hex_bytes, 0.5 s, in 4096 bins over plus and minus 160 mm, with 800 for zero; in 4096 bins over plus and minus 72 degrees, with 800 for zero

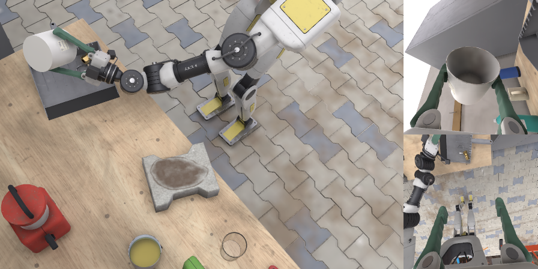R -135 825 1034, 0 100 0, -64 0 77, 124. L -349 1063 803, -94 -25 25, -34 84 -43, 108. Camera 1254, 8 89 45, 100 -9 0

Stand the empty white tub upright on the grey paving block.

8007FF80080080080000079E8107317D67FE3F12B6
